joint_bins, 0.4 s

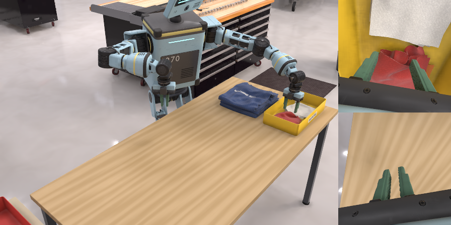R joints 115 50 -103 105 -82 86 -96, 451 -261 246, -1 0 -100, 52 86 -1, 16. L joints 89 50 -102 45 -76 68 101, 537 534 58, 2 -7 -100, 95 32 0, 62. Torso joints 503. Base. Camera 1933 -871 1138, -79 34 -51, 41 91 -2

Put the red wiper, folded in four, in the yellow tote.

128 128 128 128 128 128 128 37 125 148 150 119 161 142 96 143 128 128 128 128
